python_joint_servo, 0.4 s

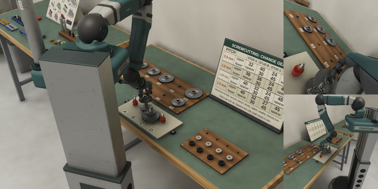R joints 12 82 129 -68 3, 365 -49 74, 1 3 -100, 97 -25 0, 12, tips 17 27 107, 18 64 108, 6 45 63. Torso joints 980. Base. Camera -1077 -696 1173, 75 35 -56, 36 -93 -9
arm.servo_j([0.214, 1.427, 2.246, -1.181, 0.045])
arm.gripper.move(0.012)
arm.move_thumb(0.017, 0.027, 0.107)
arm.move_index(0.018, 0.064, 0.108)
arm.move_middle(0.006, 0.045, 0.063)
torso.move(0.980)
base.move(0.000, 0.000, 0.000)

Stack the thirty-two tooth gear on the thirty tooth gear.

arm.servo_j([0.212, 1.490, 2.183, -1.181, 0.054])
arm.gripper.move(0.000)
arm.move_thumb(0.018, 0.041, 0.100)
arm.move_index(0.021, 0.050, 0.100)
